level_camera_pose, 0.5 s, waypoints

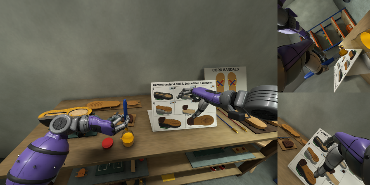R 221 275 333, -26 90 35, -36 -42 83, 90, tips 15 -6 124, 24 100 126, 6 99 125, -10 40 66. L -62 312 293, 70 9 71, -71 4 70, 10, tips 15 -34 124, 23 -58 125, 6 -58 125, -10 -44 55. Base. Camera 505, 0 52 85, 100 0 0
R555569333474590535464458583090t500500500i500500500m500500500r500500500 L484578323570509571429504570010t500500500i500500500m500500500r500500500 B500500500

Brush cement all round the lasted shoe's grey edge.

Ri500501499r500500499 L486580324573508568432500573000t501482494i498511496m500509496
